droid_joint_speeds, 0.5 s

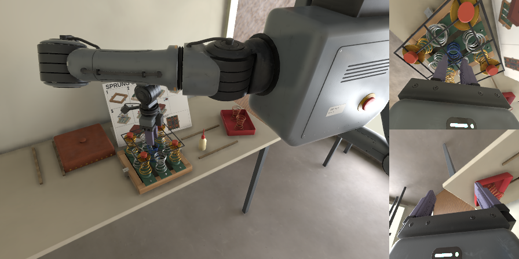R joints -41 8 -16 142 47 -77 -11, 251 -244 109, 34 0 -94, 33 94 12, 94. L joints 90 67 -116 120 -67 -12 15, 353 336 139, -1 -1 -100, 82 -57 0, 32. Torso joints 637. Base. Camera -366 506 773, 70 -34 -62, -40 -92 5

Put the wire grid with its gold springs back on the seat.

[0.00, 0.00, 0.00, 0.00, 0.00, 0.00, 0.00, 0.00, -0.11, -0.03, -0.03, -0.06, 0.12, -0.08, -0.06, 1.00, 0.000, 0.000, 0.000, 0.000]
